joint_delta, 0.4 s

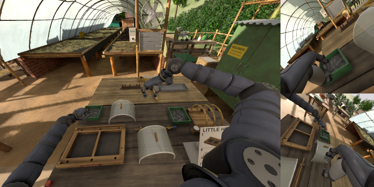R joints 92 79 -83 113 101 -62 -11, 480 -300 333, 0 1 -100, 71 71 1, 29, tips 15 25 124, 24 69 125, 6 70 126, -10 40 66, -21 39 59. L joints 50 16 -48 51 47 -29 -5, 753 110 85, 29 -14 -95, -85 41 -32, 23, tips 15 -29 124, 23 -67 125, 6 -67 125, -10 -40 65, -21 -39 60. Torso joints 836. Base. Head -28 38. Camera 126 -41 699, 69 -37 -62, -48 -88 0

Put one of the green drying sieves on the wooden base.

R500500500500500500501499t500500500i500500500m501499499l500500500 L502493498481511512486502t500502500i500501500m500500500r500500501l500500501 B500500500
